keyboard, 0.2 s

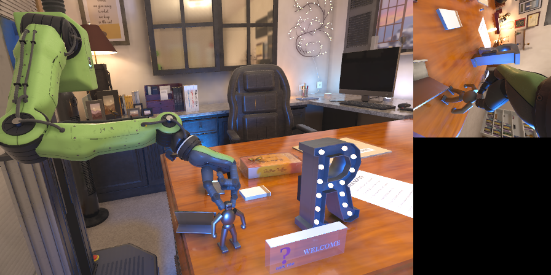R 29 282 448, 17 74 -65, 97 0 26, 3, tips 15 33 124, 19 58 125, 7 44 68, -10 40 60. Camera 397, -2 28 96, 100 6 0

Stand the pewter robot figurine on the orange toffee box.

> a1 r8 e2 x3 thumb 2 -3 1 index 0 3 2 middle 0 0 -2 ring 0 1 -2
